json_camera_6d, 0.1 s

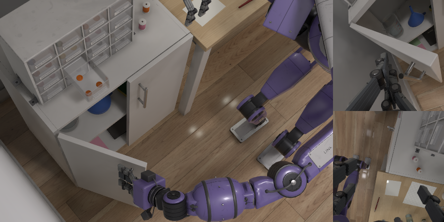R 37 -321 1341, -8 38 92, -66 -71 23, 128. L -144 211 1462, -68 -25 69, 73 -23 64, 0. Camera 2209, 8 -38 -92
{"right": {"position": [0.037, -0.321, 1.341], "rotation": [-0.744, 0.591, -0.313, -0.663, -0.711, 0.235], "gripper": 0.128}, "left": {"position": [-0.144, 0.211, 1.462], "rotation": [0.002, -0.941, -0.340, 0.733, -0.230, 0.640], "gripper": 0.000}}

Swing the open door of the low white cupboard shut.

{"right": {"position": [0.037, -0.321, 1.341], "rotation": [-0.744, 0.591, -0.313, -0.663, -0.711, 0.234], "gripper": 0.128}, "left": {"position": [-0.138, 0.195, 1.468], "rotation": [0.004, -0.940, -0.341, 0.733, -0.229, 0.640], "gripper": 0.000}}
